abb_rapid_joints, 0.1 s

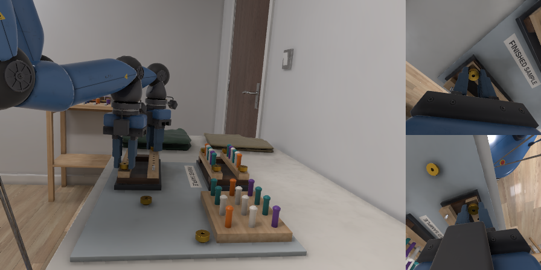R joints -46 9 91 0 -100 162, 368 80 853, 0 0 -100, -90 44 0, 25. L joints 5 9 91 0 -100 -162, 492 252 852, 0 0 -100, 39 -92 0, 25. Torso joints 745. Base. Camera 232 -641 1067, 43 89 -18, 90 -42 7
T_ROB_R: MoveAbsJ [-45.8,9.1,91.0,0.1,-100.2,161.8], vmax, fine, tool0;
T_ROB_R: g_MoveTo 24.9;
T_ROB_L: MoveAbsJ [4.9,9.1,90.8,-0.2,-99.7,-161.8], vmax, fine, tool0;
T_ROB_L: g_MoveTo 24.9;
Set_torso [745.2];
Set_base [0.0,0.0,0.0];

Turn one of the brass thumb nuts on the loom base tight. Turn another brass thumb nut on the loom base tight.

T_ROB_R: MoveAbsJ [-45.8,9.2,90.7,0.1,-100.0,161.7], vmax, fine, tool0;
T_ROB_R: g_MoveTo 18.5;
T_ROB_L: MoveAbsJ [4.9,9.2,90.6,-0.2,-99.7,-162.0], vmax, fine, tool0;
T_ROB_L: g_MoveTo 39.9;
Set_base [-0.1,0.0,0.0];
